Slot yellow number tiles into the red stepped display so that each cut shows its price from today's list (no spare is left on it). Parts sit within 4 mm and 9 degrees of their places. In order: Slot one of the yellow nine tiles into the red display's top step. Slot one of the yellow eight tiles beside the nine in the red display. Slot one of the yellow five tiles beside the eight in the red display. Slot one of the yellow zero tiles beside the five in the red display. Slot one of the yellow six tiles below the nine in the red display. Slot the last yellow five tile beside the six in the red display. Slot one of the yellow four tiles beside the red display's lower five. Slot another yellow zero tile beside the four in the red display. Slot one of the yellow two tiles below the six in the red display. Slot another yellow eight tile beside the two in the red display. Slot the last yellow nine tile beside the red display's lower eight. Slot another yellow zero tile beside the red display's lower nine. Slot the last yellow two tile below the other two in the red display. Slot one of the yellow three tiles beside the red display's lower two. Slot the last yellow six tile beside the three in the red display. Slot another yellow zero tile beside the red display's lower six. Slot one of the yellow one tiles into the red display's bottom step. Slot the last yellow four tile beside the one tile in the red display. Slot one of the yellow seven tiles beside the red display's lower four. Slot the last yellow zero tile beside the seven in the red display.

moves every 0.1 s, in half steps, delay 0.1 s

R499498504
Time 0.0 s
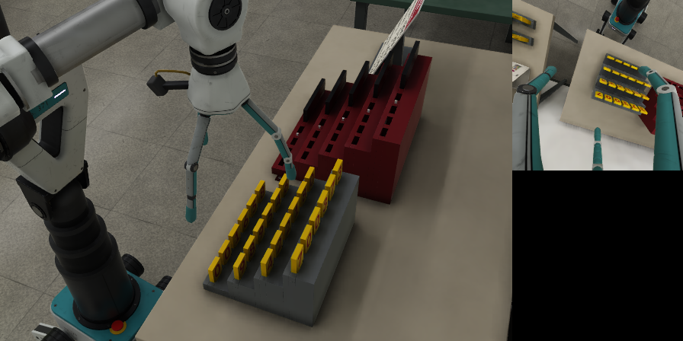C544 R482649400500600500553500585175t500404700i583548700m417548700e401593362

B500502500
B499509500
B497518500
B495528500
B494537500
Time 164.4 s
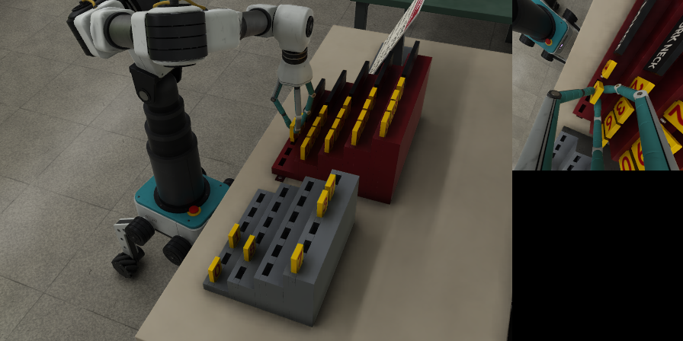C544 R513729525500600500592500461016t500488701i514508701m487508700e460621460

hold
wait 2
R498504502e500500500
R500508502e502504500
R500514502e502506498
R500518502e504508499
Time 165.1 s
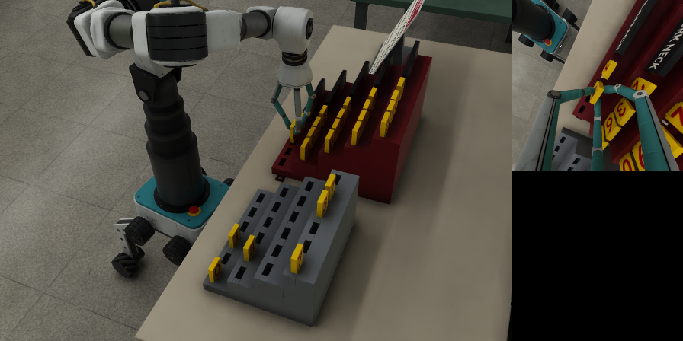C544 R513730525500600500592500461016t500488701i514508701m487508700e460621460

R498520502e504512497
R498520502
R498518502
R500514502
R500508502
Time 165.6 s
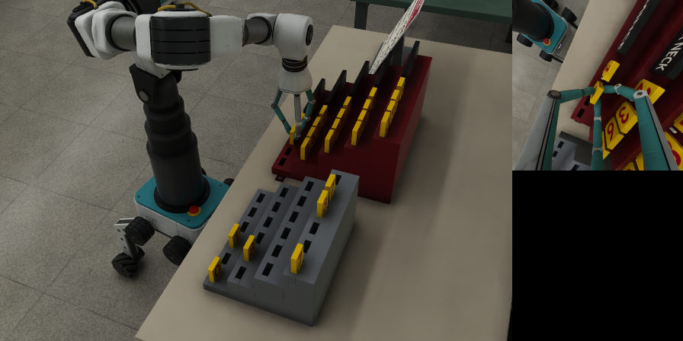C544 R513734525500600500592500461016t500488701i514508701m487508700e461623460

hold
hold
R498502502t500503499i500500499m500500499
Rt500501500i500500499m500500499
R498500502t500499500i501500500m499500500
R500492502t500499500
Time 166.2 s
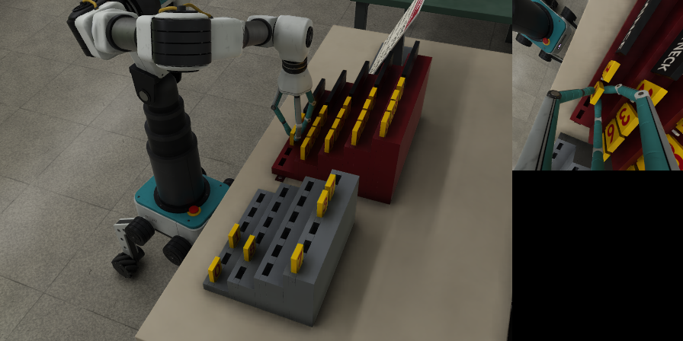C544 R513735525500600500592500461017t500487701i514509700m487509700e461624460

R500474502t500498500i502500501m498500501
R500454502i503501500m497501500
R500426500t500494499i505502500m495502500
R501406492t500490498i508505499m492504499e464452494
R507396462t500490499m493504499e450454485
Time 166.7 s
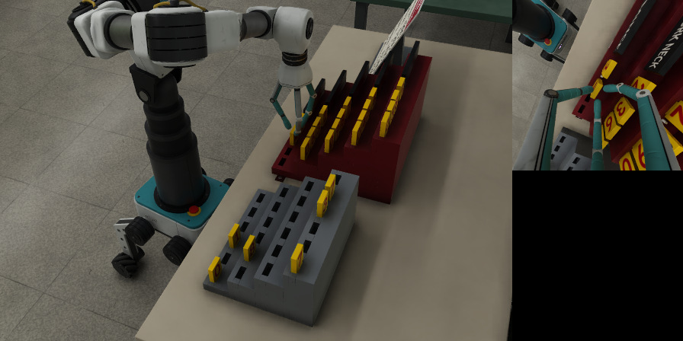C544 R514728525500600500592500461028t500481700i519510700m482510700e460621460

R513398428i503502500m497502500e434460472
R519412393
R523428374i499500500
R526438365
R525444363
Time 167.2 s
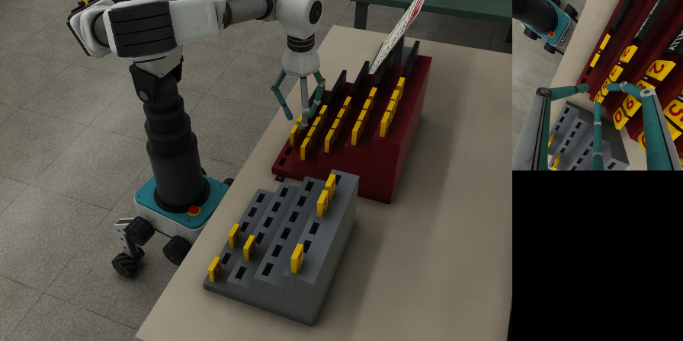C544 R517710507500600500592500461040t500473700i523513700m477513700e447614454

R525444361e447508469
R525444361e457504477
R527444361e464504482
R525444361e475506486
R525446361e484508489
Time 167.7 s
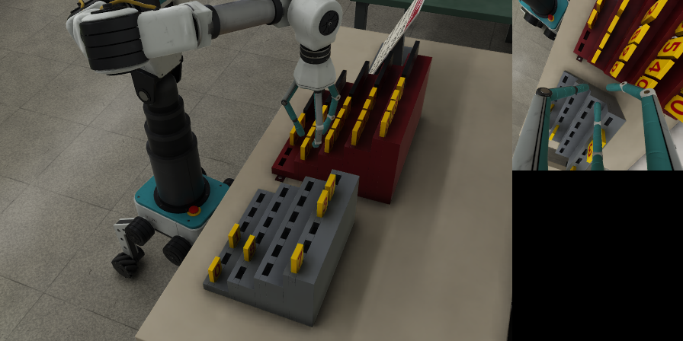C544 R522699479500600501592500461040t500473700i523513700m477513700e437615448

R525448361e495508493
R525462361
R525486369
R518524401
R511554439
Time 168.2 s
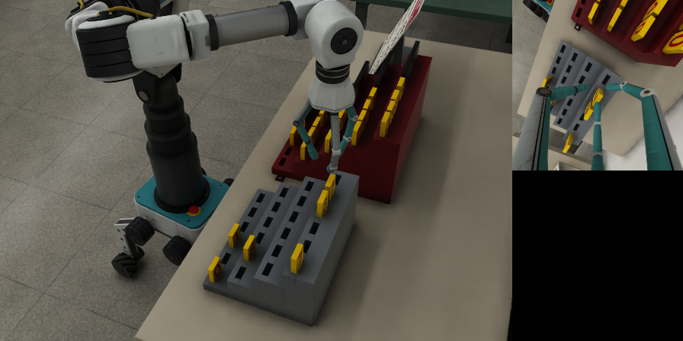C544 R528692451500600501592500461040t500473700i523513700m477513700e435617447

R503564473e508532490
R501554492
R500534500
hold
hold
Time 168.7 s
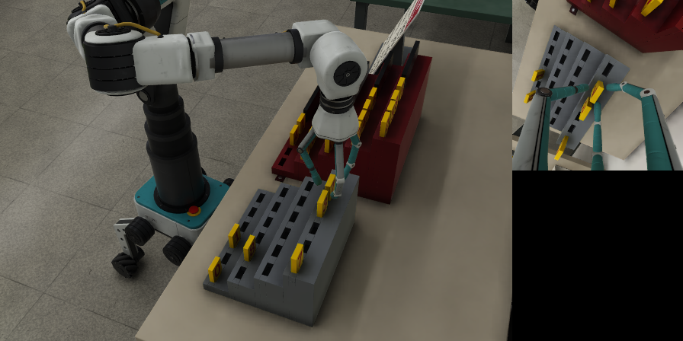C544 R529703445500600500592500461040t500473700i523513700m477513700e436623445

hold
hold
Rt500505501i495497500m506497500
Rt500503501
Rt500504501i495497500m506497500
Rt500505500i495497500m505497500
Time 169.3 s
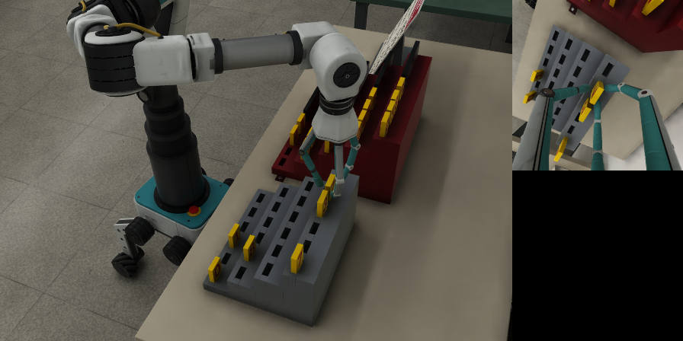C544 R529703445500600500592500461030t500477701i518511700m483510700e436623445

Rt500506500i496497500
Rt500506500
Rt500507499
Rt500507499
Rt500508498m500500499
